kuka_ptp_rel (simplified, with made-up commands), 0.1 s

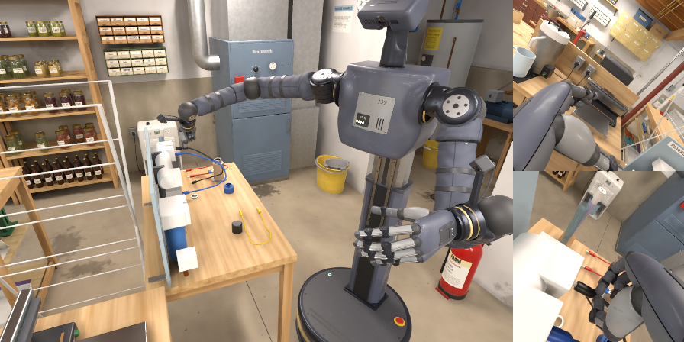R joints 62 75 -69 74 50 -95 115, 444 -675 249, 3 -2 -100, -41 -91 0, 0, tips 17 38 107, 19 53 110, 7 45 63, -10 43 55, -22 42 51. L joints 22 15 24 108 68 -74 37, 577 265 425, 29 -93 -24, -96 -28 -9, 96, tips 15 12 123, 21 -106 124, 4 -106 125, -13 -107 122, -28 -104 102. Torso joints 792. Base. Camera 1037 471 766, -59 -67 -45, -75 67 -1

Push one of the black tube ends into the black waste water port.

R: PTP_REL {A1 -1.38, A2 1.87, A3 -0.04, A4 3.12, A5 -0.78, A6 2.87, A7 3.67}
R: GRIP(0.3)
L: PTP_REL {A1 0.02, A2 0.01, A3 0.00, A4 -0.08, A5 0.01, A6 0.01, A7 -0.04}
